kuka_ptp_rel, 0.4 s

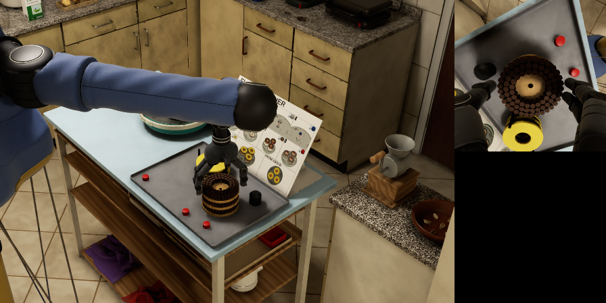R joints 95 77 -122 118 -65 -11 -4, 527 -529 96, 0 1 -100, -67 74 1, 133, tips 0 -78 177, 15 77 178, -15 77 178. Torso joints 898. Base. Camera -885 -1337 1393, 71 40 -58, 49 -87 1

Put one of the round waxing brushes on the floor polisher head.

PTP_REL {A1 -0.16, A2 -0.20, A3 -0.02, A4 -0.09, A5 0.17, A6 -0.05, A7 0.08}
GRIP(125.2)
SET_thumb({thumb_x 0.0, thumb_y 6.0, thumb_z 0.0})
SET_index({index_x 0.0, index_y -3.9, index_z -0.1})
SET_middle({middle_x 0.0, middle_y -4.9, middle_z -0.7})
